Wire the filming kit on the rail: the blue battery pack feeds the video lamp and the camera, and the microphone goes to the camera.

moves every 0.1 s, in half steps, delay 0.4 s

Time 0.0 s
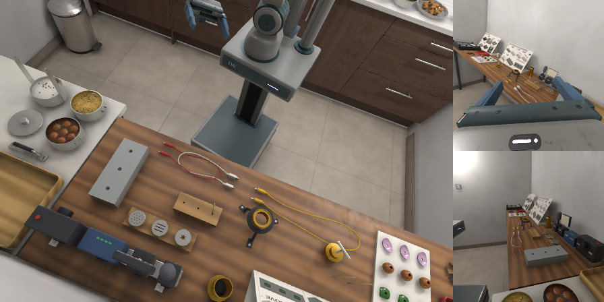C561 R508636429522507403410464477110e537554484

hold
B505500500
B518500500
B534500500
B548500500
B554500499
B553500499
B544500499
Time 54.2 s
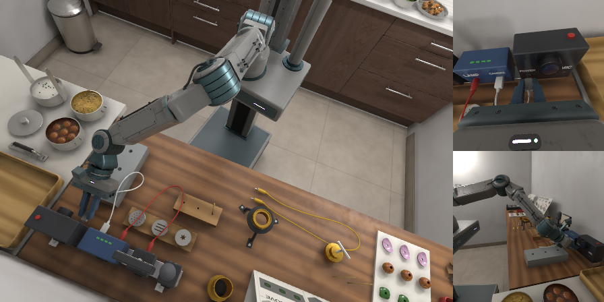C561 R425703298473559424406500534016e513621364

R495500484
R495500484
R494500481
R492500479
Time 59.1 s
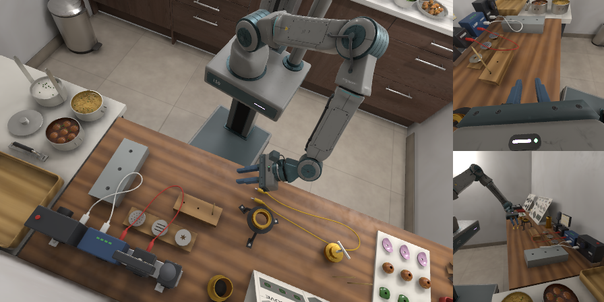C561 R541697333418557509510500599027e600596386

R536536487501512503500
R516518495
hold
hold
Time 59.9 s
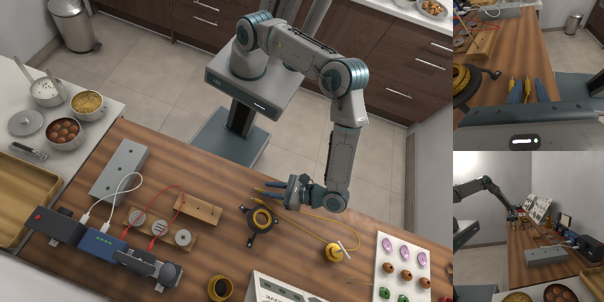C561 R564709328422556529535500594027e595614372

R492508499
R494508500
R494510500501502498500
R494510500e486504491
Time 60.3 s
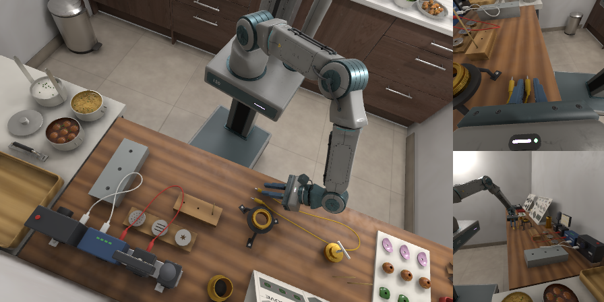C561 R563710328422556530536500593020e595615372

R498510499e484502491
R500508500e488504492
R500508500e493504496
R500508500e497506497
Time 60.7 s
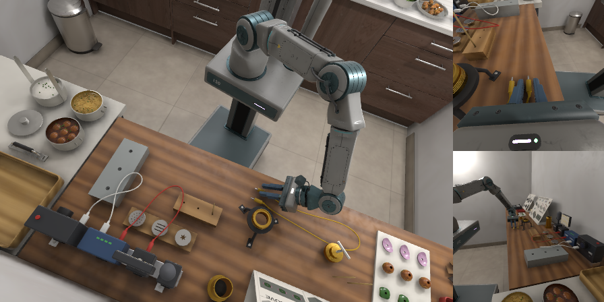C561 R562712328423556531537500593020e594616371

R500506500
R500500500
hold
hold
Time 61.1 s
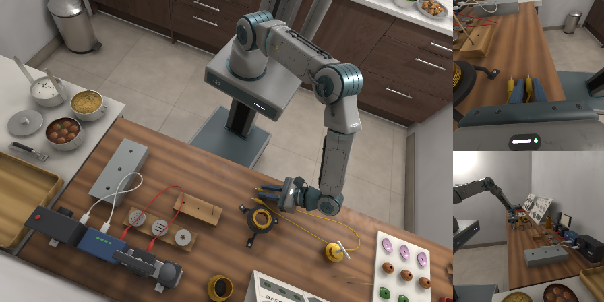C561 R562714328423556531537499593020e591617369

R499500502
hold
hold
R499500502500500500493
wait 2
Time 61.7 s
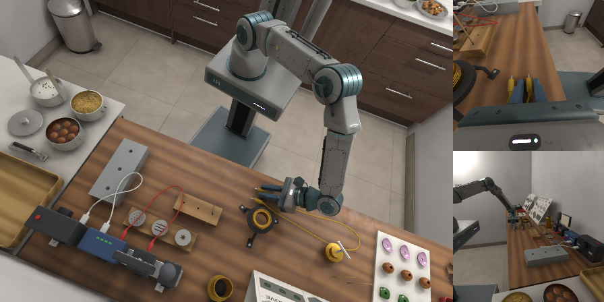C561 R562714328423556531537500593020e591617369

hold
R500500500500500500487
hold
hold
hold
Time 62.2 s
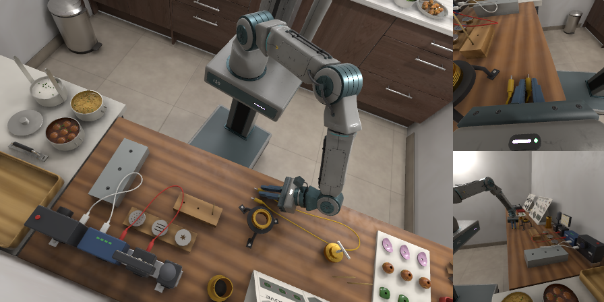C561 R562714328423556531537500593014e591617369

R480488508498498499500
R458476520
R433460531499496497500
R416454538501492498500
R405452538501488498500
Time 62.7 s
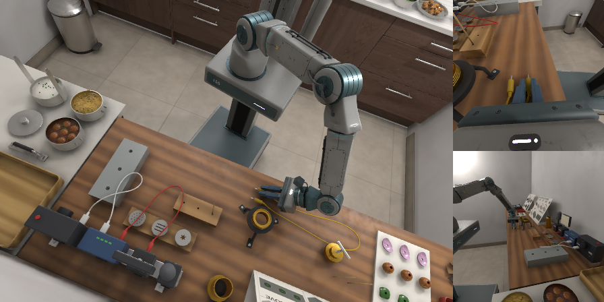C561 R562714328423556531537500593011e591617369

R401458537500484500500
R397468531498480499500
R394478528500476500500
R392482527500474500500e480460521
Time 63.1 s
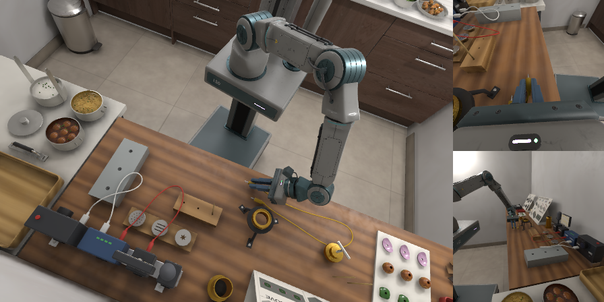C561 R550707333423557527533500594011e587604372

R391484525500474500500
R391484523500474500500
R391484523500472500500
R391484525499472502500
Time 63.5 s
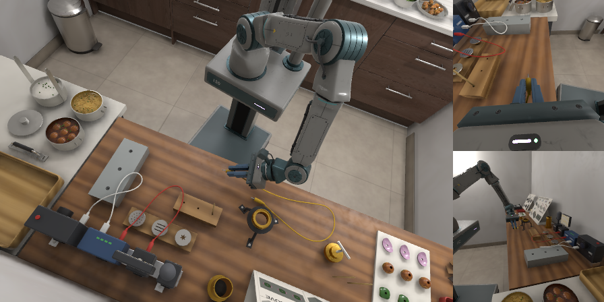C561 R529700340420558517520500598011e580591377

R399484526497474501500
R424488519500480500500
R450492511500486500500
R464496507500490500500
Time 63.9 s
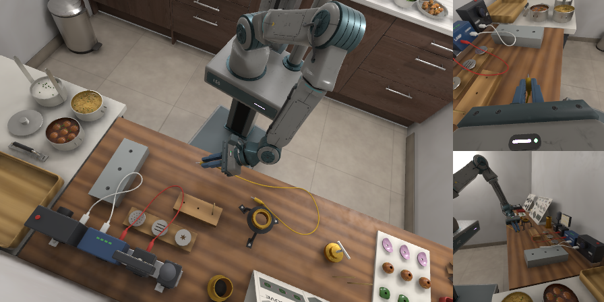C561 R509698344418558504504500600011e576585380

R467500512502492501500e439482499
R465496510500492500500e377456510
R463490505498492499500e363452518
R457488503498488499500e367462526
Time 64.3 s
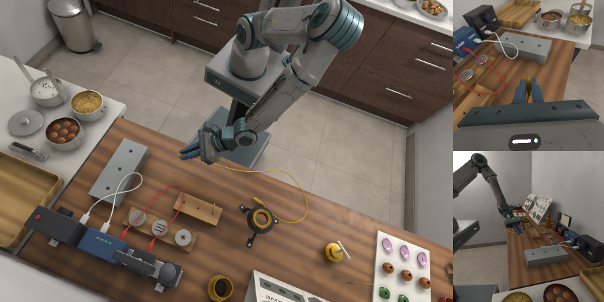C561 R490695349419558489487500599011e574584380

R449490508500484500500e369472533
R435488512497482501500e375478539
R422486512498480499500e382482545
R411488508498474499500e381486553
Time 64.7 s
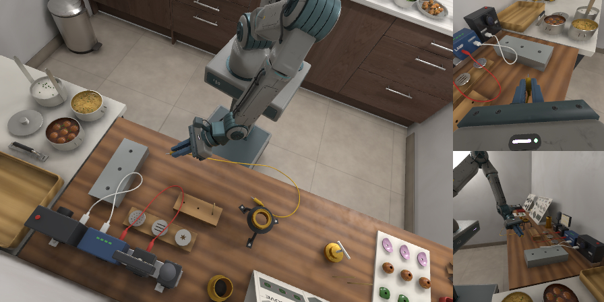C561 R482694351420558485481500598011e556578382

R397488500500468500500e377494565
R389492491500464500500e374502574
R393494479498462499500e377510579
R399496467498460499500e380522583
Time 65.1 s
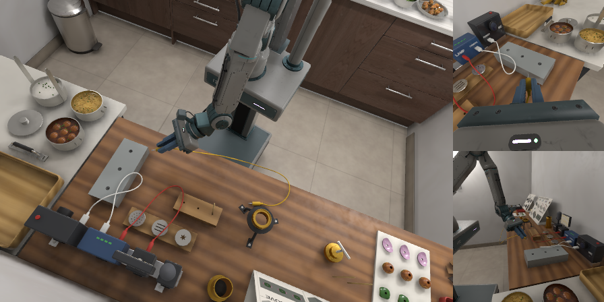C561 R470692353422558475470500595011e531573389

R407500457499458502500e384534584
R413504446499458502500e386548582
R420506436498458499500e391562580
R425508429498458499500e394576579
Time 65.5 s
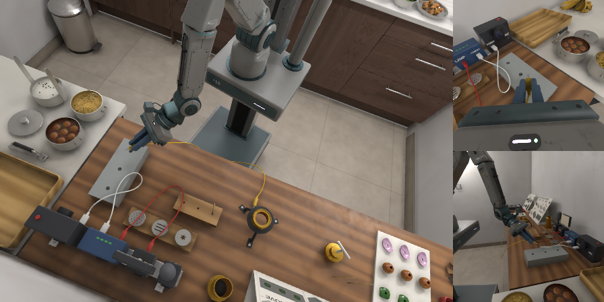C561 R449690351430558458449500586011e506573403

R430508426500460500500e398592574
R430508424497460501500e407606564
R432514425497462501500e420616543
R440524427497468501500
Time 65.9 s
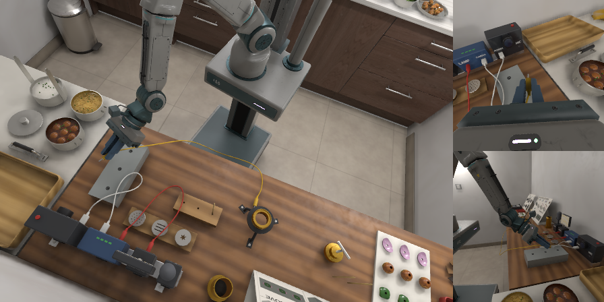C561 R431691340444557440426500568011e484582419

R451536431500476500500
R466550436
R479550442500494500500
R487538451
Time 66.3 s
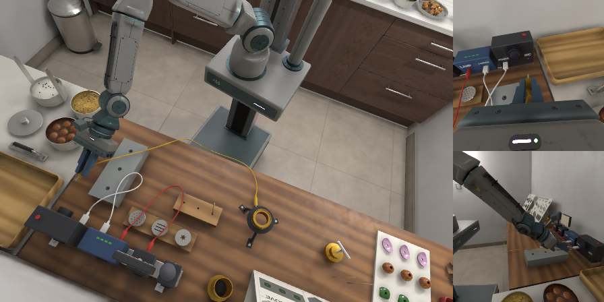C561 R416692326463556426411500545011e465602430

R492520466
R497508482
hold
hold
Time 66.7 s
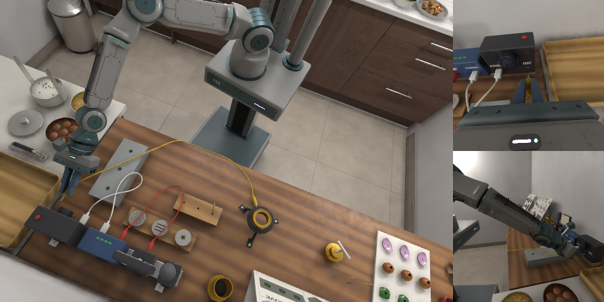C561 R408700313471556423406500535011e459621426

hold
hold
R501502498
R497504495
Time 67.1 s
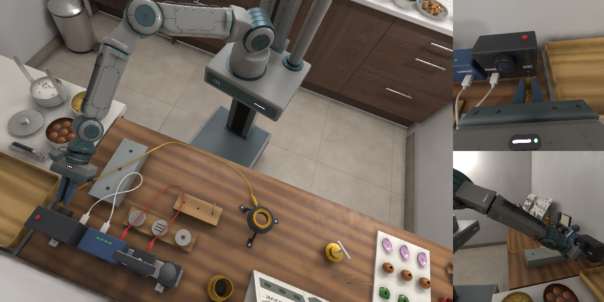C561 R407703309471556423406500535011e459625422

R496506492
R495504490
R495500490
R497498491
R497498491
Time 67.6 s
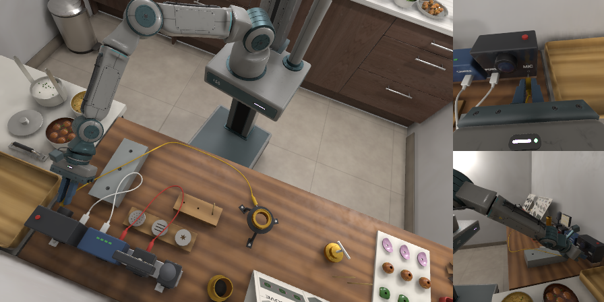C561 R407703308471556423406500535011e459626421

R495500490
R496500488
R496500488
R496500486
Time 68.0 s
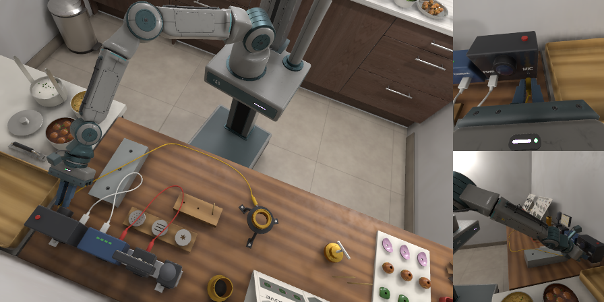C561 R406704306471556423406500535011e459628420

R496500486
R494500485
R493500483
R493500483
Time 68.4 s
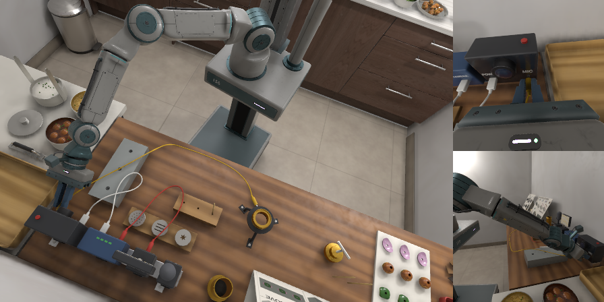C561 R405704305471557423406500535011e460629418

R492502480
R500502500500500500500
R501500498
hold
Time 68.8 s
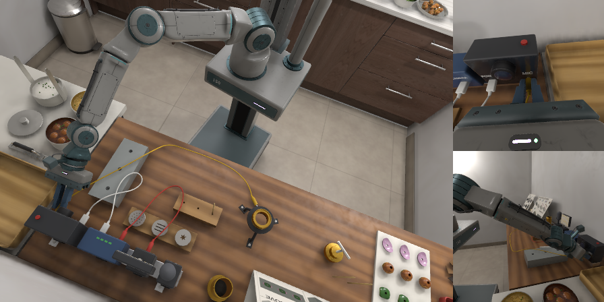C561 R405704304472557423406500535011e460629416

hold
hold
hold
R501500498497500501500
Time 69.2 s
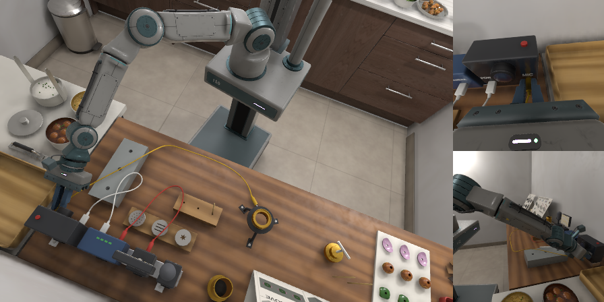C561 R404704303471557423406500535011e460629416

R502500501
R503500503
hold
hold
R502498501500500500500
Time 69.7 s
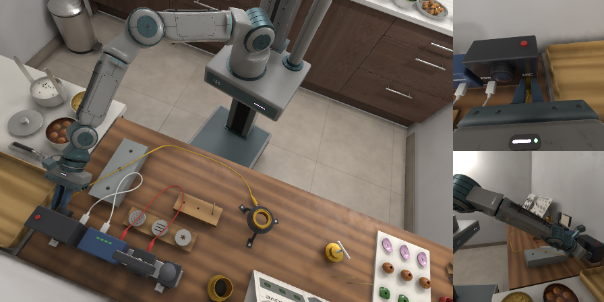C561 R404704303471557423406500535011e460629416

hold
hold
hold
hold
hold
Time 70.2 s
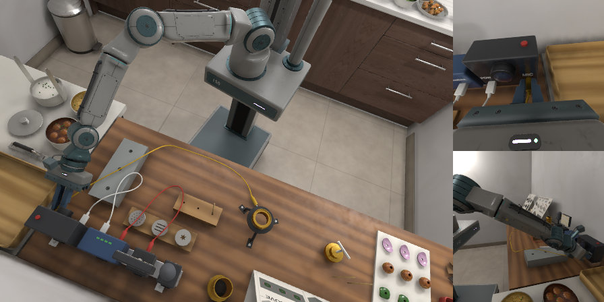C561 R404704303470556423406499535011e460629416

hold
hold
R500498500500500500511
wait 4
R505490510
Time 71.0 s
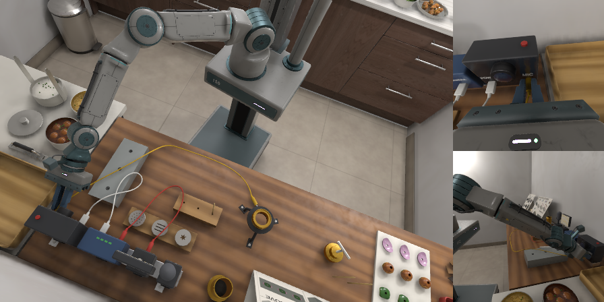C561 R404704303470556423406499535011e460629416

R511470525
R520444540500498500500
R534426551501496498506
R560436547503494499500
R591462536504490499500
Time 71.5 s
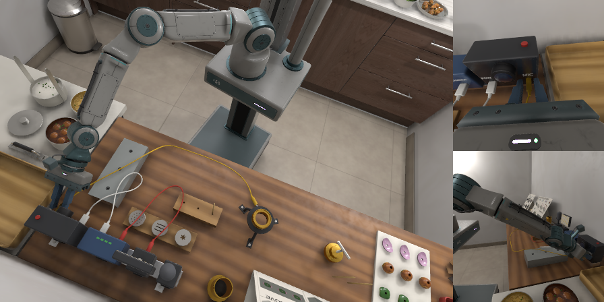C561 R405703303471556423406499535022e460628417

R614488525504486499500
R620500521504484499500
R618502520505486497500
R620500519505486497500
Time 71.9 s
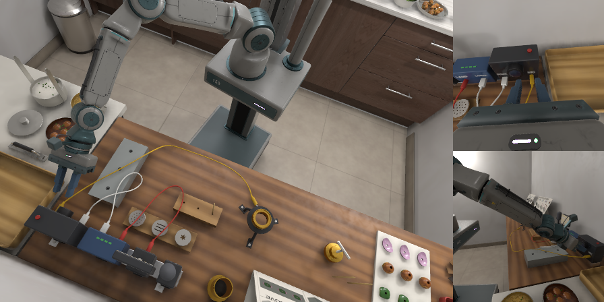C561 R411691313472557422406500534028e462613427

R620500519505484497500
R620502521504484499500e528456497
R618502520504484499500
R620502519506484500500
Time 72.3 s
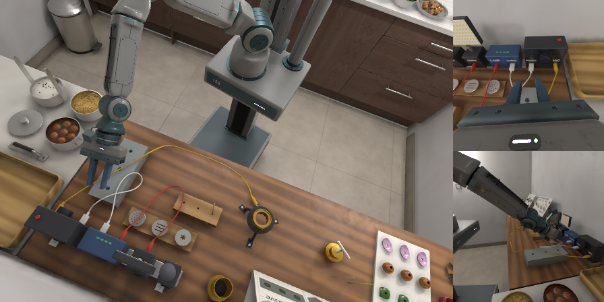C561 R435689318480559422403499525028e466601431

R618500520507486498500
R618502520505486497500
R618502518505484497500
R616504517504484499500
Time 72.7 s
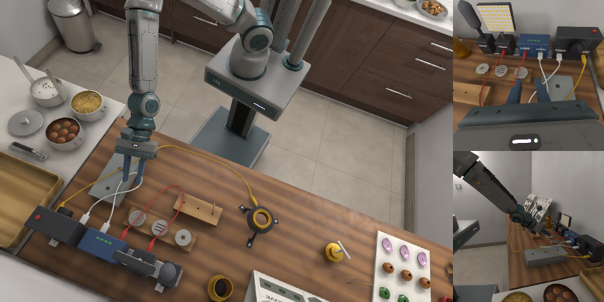C561 R459689322488561422401499514028e471592431

R618506514506484500500
R619510510506482500500
R619514504506480500500e536484449
R618520499506478500500e537492440
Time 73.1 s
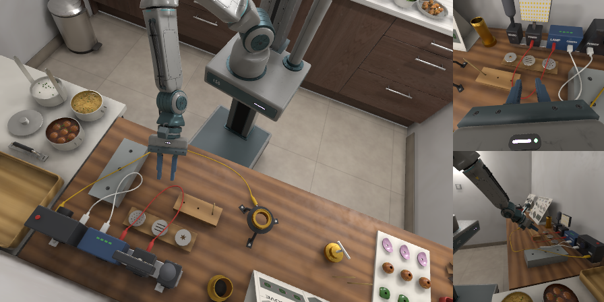C561 R483689325497564424400500504028e478584428

R616524494506478500500e537500434
R616528488506476500500
R614532485508476501500
R613534483508474503500
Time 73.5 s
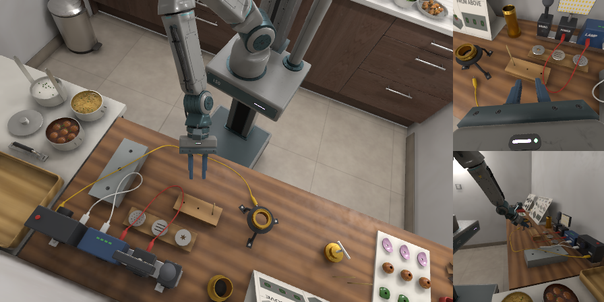C561 R508691328506567426400500492028e485580419

R612536480508474503500
R607540481506474502500
R586546482506480500500
R552548482504486499500e520540446
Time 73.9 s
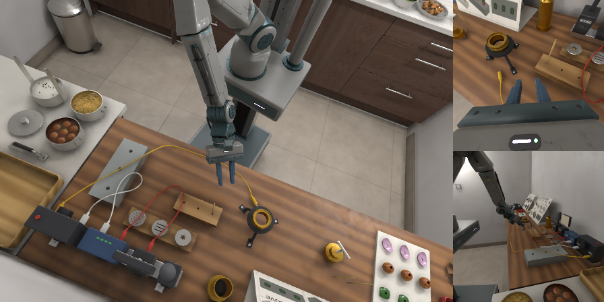C561 R531697325518571432403500475028e493581405

R521536486500492500500
hold
R500502500
hold
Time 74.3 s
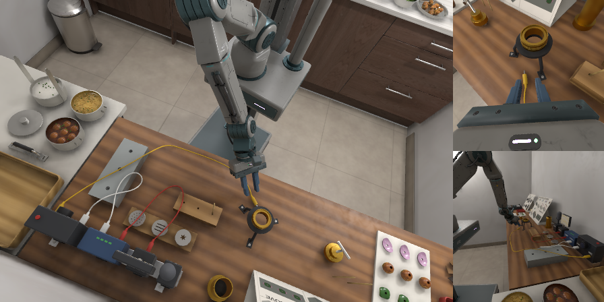C561 R551704322527574438408500460028e501587390

R500500500500500500492
R501502498
R501506496
R500508494
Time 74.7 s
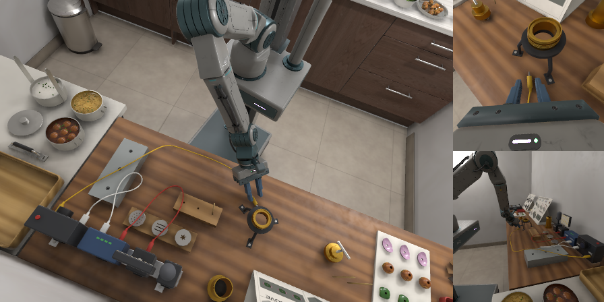C561 R556710320530574440410500456028e502592385

R501510492
R500510494
R499510496
R499510497
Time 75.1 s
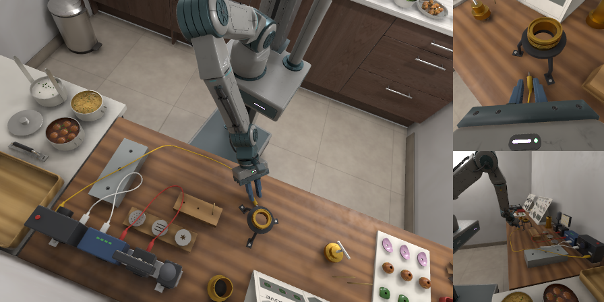C561 R556710319530574440410500456020e502592385

R501508498
R500508500
R500508500
R500508500
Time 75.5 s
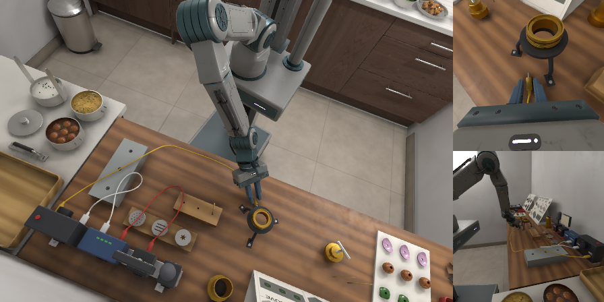C561 R556713318530574440410500456020e501594383

R500506500
R500506500
R500500500
hold
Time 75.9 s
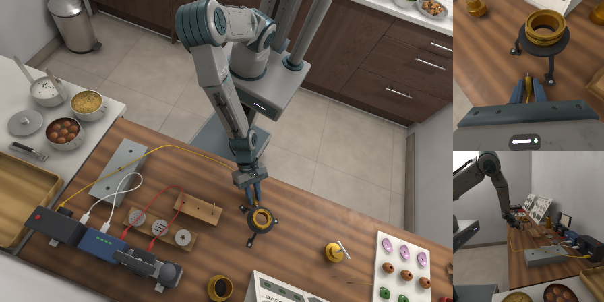C561 R556714318530574440410500456020e501596382

hold
hold
hold
hold
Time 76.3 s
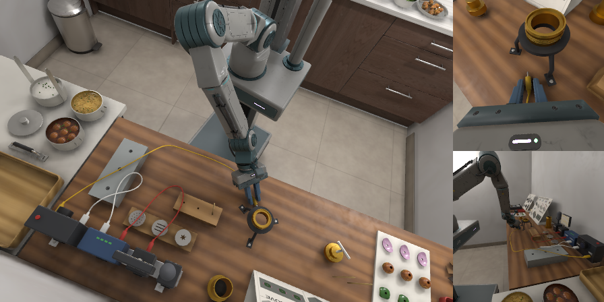C561 R556715318530574440410500456020e501597382

R502500501500500500493
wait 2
R500500500
R500500500500500500487
hold
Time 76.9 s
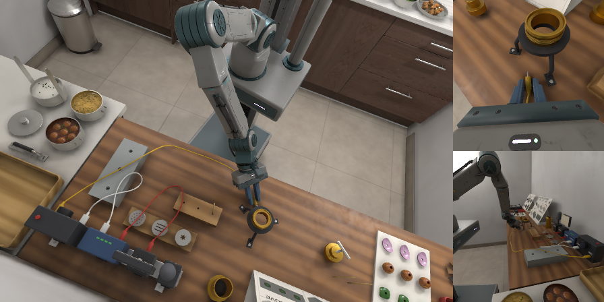C561 R556715318530574440410500456019e501596382

hold
hold
hold
hold
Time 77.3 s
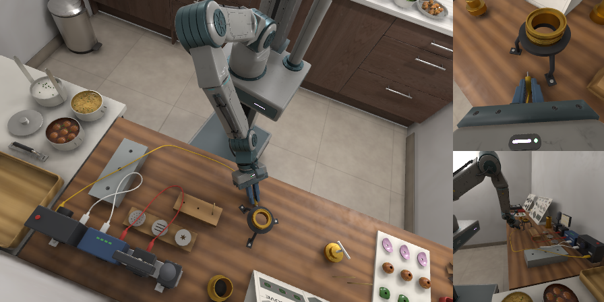C561 R556715318530574440410500456012e501596382

R491478503500502500500
R479454508500506500500
R461426510500510500500
R446412510500514500500
R427414503502520501500
R413426496500524500500
R401442488500528500500
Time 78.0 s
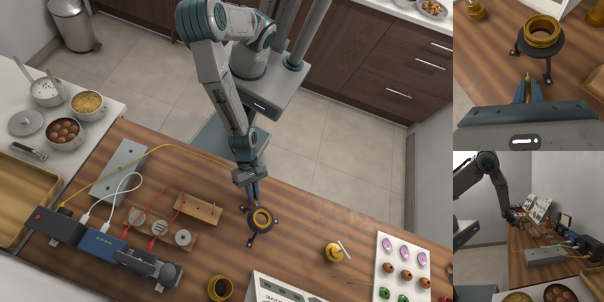C561 R554710318529574439410500457011e501592385

R391454481500530500500
R389458474500532500500
R391460468500534500500
R401460455500536500500
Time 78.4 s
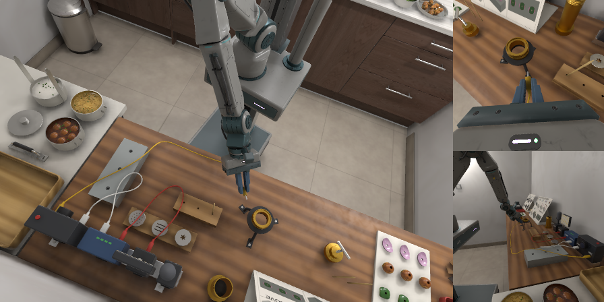C561 R540694319520574436405500470011e502578400

R418460441499538502500
R441464430501538503500
R460468424500538500500
R473482417500536500500
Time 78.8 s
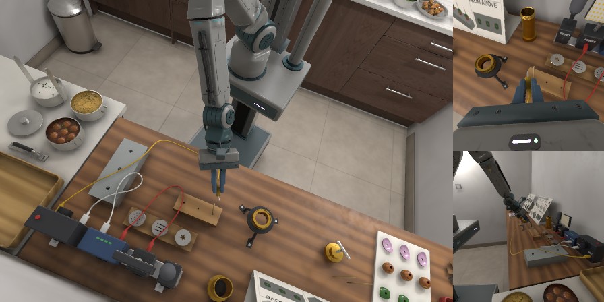C561 R518684314506574434400501492011e503572408

R476500414500534500500
R481526422499526502500
R487552443499516502500
R487572464
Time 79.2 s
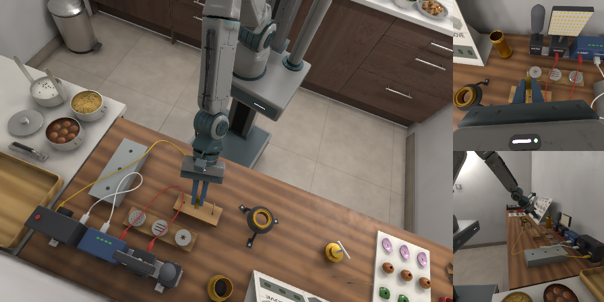C561 R504677301489575435402501518011e518569400

R488580473
R491580476
R493578477
R491564476
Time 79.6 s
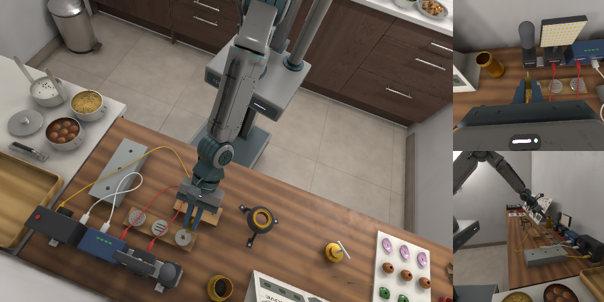C561 R500681286477575438406501535011e534577384

R490544473
R492522479
hold
hold
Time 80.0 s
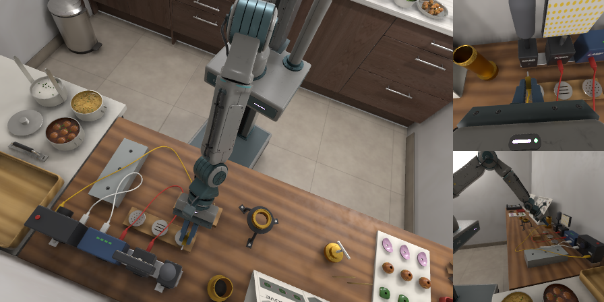C561 R498697280476575438407500536011e527588375

hold
hold
R499500497
R495500496
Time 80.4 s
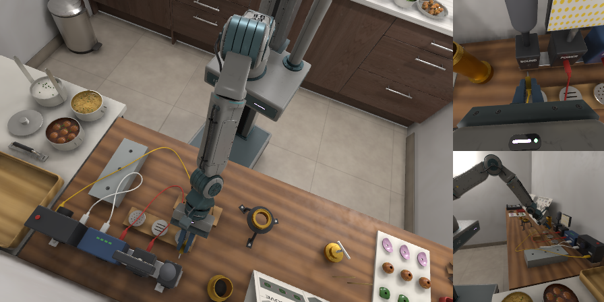C561 R497704276476575438407500536011e525595372

R492502493
R490502492
R492500491
R495498490
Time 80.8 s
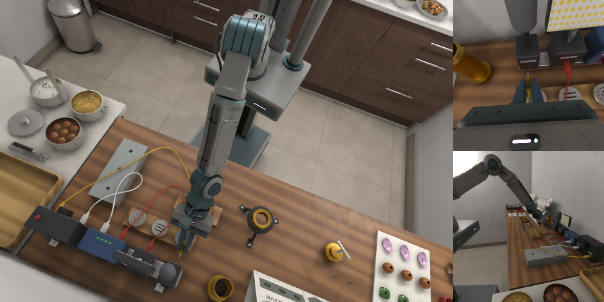C561 R496703276476575438407501536011e525595372

R497498491
R495500490
R495500490
R497500491
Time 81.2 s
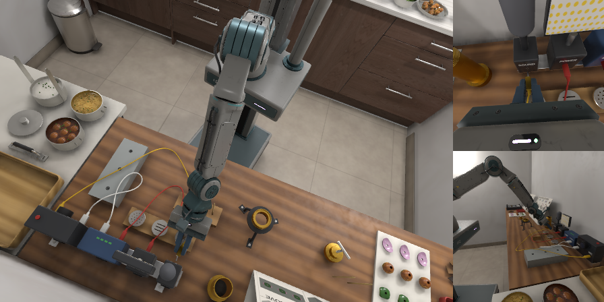C561 R495704275477575438407500536011e525596371

R497500491
R496502488
R496502488
R494502485
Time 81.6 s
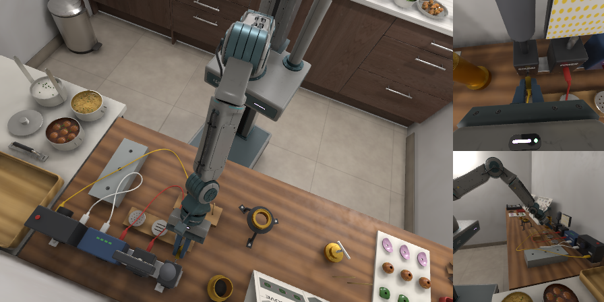C561 R494704273477575438407501536011e526598370

R494502487
R493502483
R493502483
R492502480
